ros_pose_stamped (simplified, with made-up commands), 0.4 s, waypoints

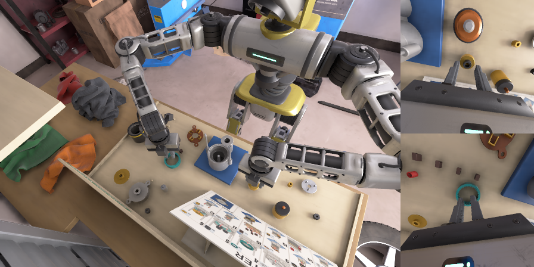R 441 -192 906, 0 0 -100, -52 85 0, 16. L 370 127 911, 0 0 -100, -3 100 0, 36. Base. Camera 628 167 1586, -40 -38 -83, -55 83 -11
right_pose: {position: {x: 0.4413, y: -0.1923, z: 0.9060}, orientation: {x: 0.272, y: -0.962, z: 0.002, w: 0.002}}
right_gripper: {position: 0.0164}
left_pose: {position: {x: 0.3704, y: 0.1267, z: 0.9106}, orientation: {x: -0.013, y: 1.000, z: 0.000, w: 0.001}}
left_gripper: {position: 0.0356}
base: {forward: 0.0000, left: 0.0000, turn_left: 0.000}

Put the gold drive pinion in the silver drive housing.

right_pose: {position: {x: 0.4413, y: -0.1923, z: 0.9062}, orientation: {x: 0.272, y: -0.962, z: 0.002, w: 0.002}}
left_pose: {position: {x: 0.3700, y: 0.1263, z: 0.8996}, orientation: {x: -0.011, y: 1.000, z: 0.000, w: 0.001}}
base: {forward: 0.0001, left: 0.0000, turn_left: 0.000}
